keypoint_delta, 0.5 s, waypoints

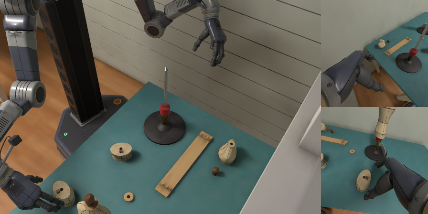R -336 909 420, 32 90 30, 68 0 -73, 96, tips 15 -11 123, 24 104 125, 6 104 126, -10 40 66, -21 39 59. L 173 788 920, -33 91 -26, -61 0 80, 92, tips 15 7 124, 23 -100 125, 7 -100 125, -10 -40 66, -21 -39 60. Base. Camera 989, 1 77 64, 100 -1 0

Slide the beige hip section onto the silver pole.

R524550520t500500500i500500500m500500500r500500500l501501500 L500500500497500503502500496t501501500i500500500m500499500r500500500l500500500 B500500500
